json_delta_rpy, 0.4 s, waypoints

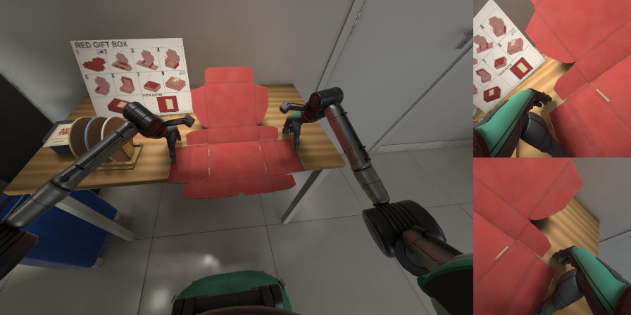R 591 -285 797, -19 0 -98, 98 0 -19, 96, tips 15 -12 123, 21 106 124, 4 107 125, -12 106 122, -28 103 103. L 588 153 794, -8 0 -100, -100 0 8, 96, tips 15 12 123, 21 -106 124, 4 -107 125, -12 -107 122, -28 -103 103. Base. Camera 160 -10 1245, 62 -9 -78, -12 -99 2

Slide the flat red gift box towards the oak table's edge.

{"right": {"position": {"x": -27.0, "y": 1.3, "z": -19.6}, "rotation": {"roll": 0.0, "pitch": -0.8, "yaw": -0.7}, "thumb": {"thumb_x": -0.1, "thumb_y": 0.4, "thumb_z": 0.2}, "index": {"index_x": 0.3, "index_y": -0.1, "index_z": 0.3}, "middle": {"middle_x": 0.1, "middle_y": -0.4, "middle_z": -0.3}, "ring": {"ring_x": 0.1, "ring_y": 0.0, "ring_z": 0.0}, "little": {"little_x": -0.2, "little_y": 1.5, "little_z": -1.0}}, "left": {"position": {"x": -23.4, "y": -1.7, "z": -18.9}, "rotation": {"roll": 0.3, "pitch": -1.0, "yaw": -0.1}, "thumb": {"thumb_x": 0.1, "thumb_y": 0.1, "thumb_z": -0.6}, "middle": {"middle_x": 0.0, "middle_y": -0.1, "middle_z": 0.0}, "ring": {"ring_x": 0.0, "ring_y": -0.2, "ring_z": 0.0}, "little": {"little_x": -0.2, "little_y": -1.2, "little_z": -0.9}}, "base": {"forward": 0.1, "left": 0.0, "turn_left": 0.0}}
